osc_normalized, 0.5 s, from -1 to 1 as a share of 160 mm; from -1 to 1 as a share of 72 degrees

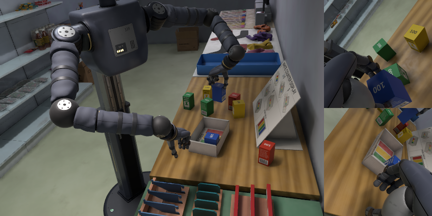R 454 -53 131, 5 7 -100, -36 93 5, 39, tips 15 19 124, 21 74 125, 4 74 125, -12 74 122, -21 38 54. L 301 406 194, 0 0 -100, 99 14 0, 51, tips 15 -14 124, 24 -79 125, 7 -80 125, -10 -42 56, -22 -42 51. Base. Camera 1106 -624 825, -68 54 -49, 67 74 -12

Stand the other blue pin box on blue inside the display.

[0.000, 0.000, 0.000, 0.000, 0.000, 0.000, 0.18, 0.000, 0.000, 0.000, 0.000, 0.000, 0.000, 0.000, 0.000, 0.000, 0.000, 0.000, 0.000, 0.000, 0.000, 0.000, 0.282, -0.823, -0.002, 0.000, -0.001, 0.081, 0.25, 0.000, 0.000, 0.000, 0.000, 0.000, 0.000, 0.000, 0.000, 0.000, 0.000, 0.000, 0.000, 0.000, 0.000, 0.000, 0.000, 0.000, 0.000]
